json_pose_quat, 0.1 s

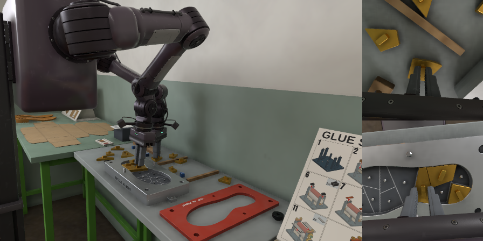R 338 48 58, -12 0 -99, 1 100 0, 17. L 494 172 23, 0 0 -100, -87 -49 0, 7. Base. Camera -118 -775 399, 61 77 -19, 79 -61 3
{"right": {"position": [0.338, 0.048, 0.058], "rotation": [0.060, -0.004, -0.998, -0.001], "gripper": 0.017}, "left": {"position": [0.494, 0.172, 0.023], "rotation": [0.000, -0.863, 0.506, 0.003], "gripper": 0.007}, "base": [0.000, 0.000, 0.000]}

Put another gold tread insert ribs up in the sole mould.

{"right": {"position": [0.350, 0.034, 0.069], "rotation": [0.042, -0.003, -0.999, -0.003]}, "left": {"position": [0.493, 0.171, 0.025], "gripper": 0.000}}
